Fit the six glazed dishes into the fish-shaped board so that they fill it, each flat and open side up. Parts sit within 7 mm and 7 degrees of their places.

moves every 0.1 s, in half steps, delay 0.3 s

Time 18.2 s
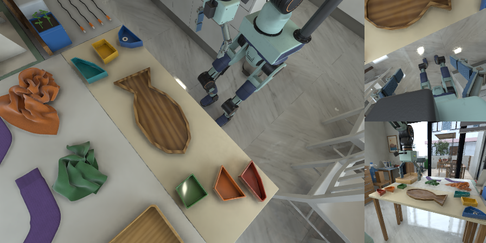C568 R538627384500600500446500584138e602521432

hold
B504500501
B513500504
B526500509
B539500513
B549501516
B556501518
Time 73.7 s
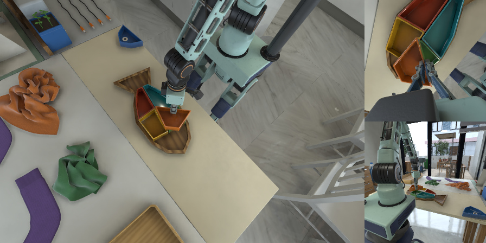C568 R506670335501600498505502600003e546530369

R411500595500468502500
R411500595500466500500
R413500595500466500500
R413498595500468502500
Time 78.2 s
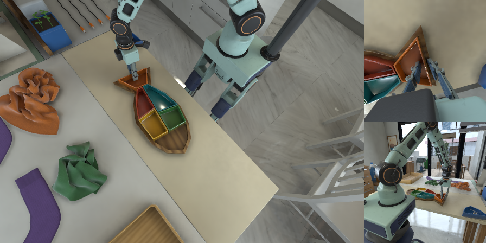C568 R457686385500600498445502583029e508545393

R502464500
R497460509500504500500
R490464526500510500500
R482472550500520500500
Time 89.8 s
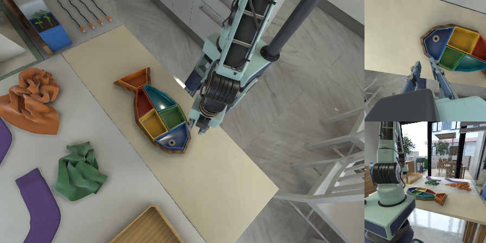C568 R531656308496600501407497537030e553528370

R500500500
hold
hold
hold
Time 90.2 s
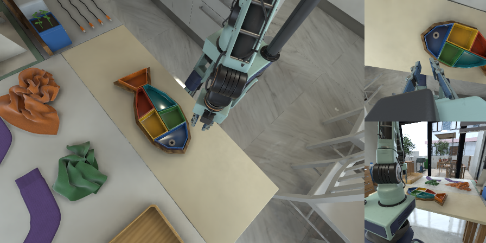C568 R533653310497600501407497537030e555526373

hold
hold
hold
hold
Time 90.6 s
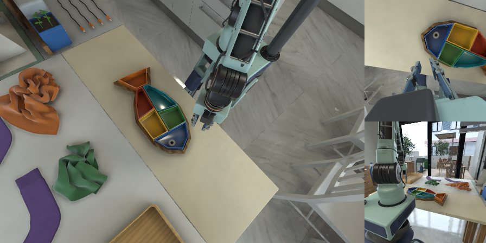C568 R533653310497600501407497537030e555527373

hold
hold
hold
hold
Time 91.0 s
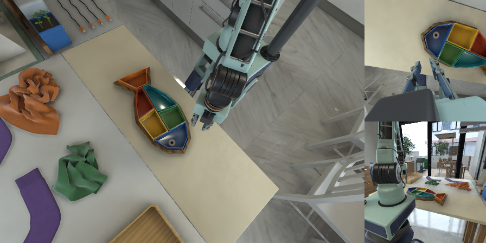C568 R533653310497600501407497537030e555527373

done
